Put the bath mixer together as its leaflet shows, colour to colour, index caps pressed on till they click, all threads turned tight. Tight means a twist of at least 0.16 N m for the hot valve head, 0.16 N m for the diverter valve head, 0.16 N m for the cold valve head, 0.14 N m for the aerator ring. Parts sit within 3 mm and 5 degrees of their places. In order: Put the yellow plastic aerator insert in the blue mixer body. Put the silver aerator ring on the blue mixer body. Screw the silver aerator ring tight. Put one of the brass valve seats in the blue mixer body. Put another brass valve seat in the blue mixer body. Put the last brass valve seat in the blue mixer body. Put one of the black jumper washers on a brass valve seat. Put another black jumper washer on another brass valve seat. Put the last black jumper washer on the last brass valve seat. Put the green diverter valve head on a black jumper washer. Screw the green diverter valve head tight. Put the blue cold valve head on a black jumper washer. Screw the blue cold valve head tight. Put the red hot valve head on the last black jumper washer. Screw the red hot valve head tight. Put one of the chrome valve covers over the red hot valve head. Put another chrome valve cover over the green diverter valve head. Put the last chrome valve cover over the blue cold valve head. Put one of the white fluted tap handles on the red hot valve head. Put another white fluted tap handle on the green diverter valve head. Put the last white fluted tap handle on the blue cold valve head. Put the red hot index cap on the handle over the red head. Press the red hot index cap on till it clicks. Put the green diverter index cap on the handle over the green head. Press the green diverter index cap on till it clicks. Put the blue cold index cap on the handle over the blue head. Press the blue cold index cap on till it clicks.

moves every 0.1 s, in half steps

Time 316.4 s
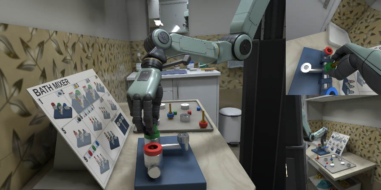C513 R502556385501600500447501415024t518535649i531578650m508577649r486552568e590509450

R500498496499562503500t503509498i499496499m500498499
R500498496501560502500
R500498496501560502500
R498498496501560502500t504510498
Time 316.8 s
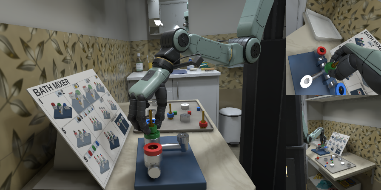C513 R502556385501600500414500449024t518534649i530578650m508577649r486552568e598512449

R498498496501560502500
R498498496501562502500
R498498496500564500500
R498498496500564500500
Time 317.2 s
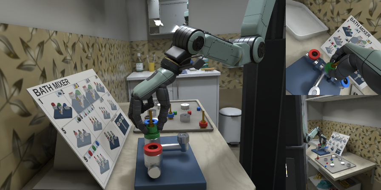C513 R502556385501600499400501493024t519534649i530578650m508577649r486552568e599511444

R498498496503564501500
R496498495503568501500
R496498495501572502500
R497498497500572500500
